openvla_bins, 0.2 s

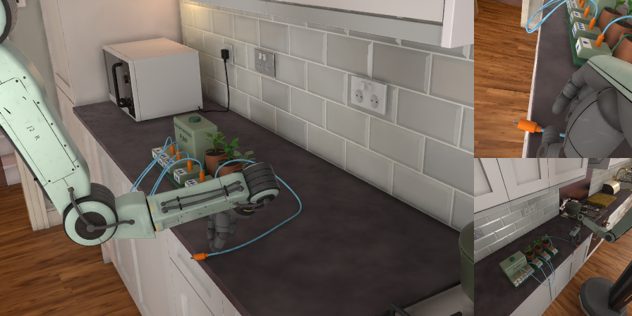R -60 208 1280, -30 90 32, -17 -37 91, 9, tips 22 36 128, 23 76 130, 8 52 89, -13 48 80. Base. Camera 711, -6 -92 -38

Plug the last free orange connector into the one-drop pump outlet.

118 136 130 124 123 141 19 128 128 128 128 128 128 128 128 128 128 128 128 128 128 128
